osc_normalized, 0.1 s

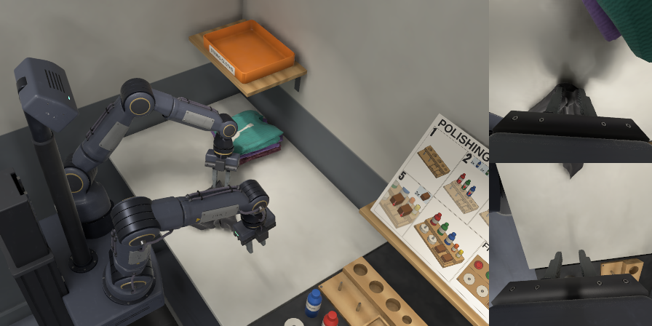R 385 -339 163, 10 0 -99, 99 0 10, 32. L 484 14 27, -22 -22 -95, 71 -71 0, 30. Base. Camera -160 -1043 1404, 40 57 -72, 83 -55 3

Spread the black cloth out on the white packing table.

[0.000, 0.000, 0.000, 0.000, 0.000, 0.000, 0.41, 0.008, 0.009, 0.022, 0.000, 0.000, 0.000, 0.45, 0.000, 0.000, 0.000]
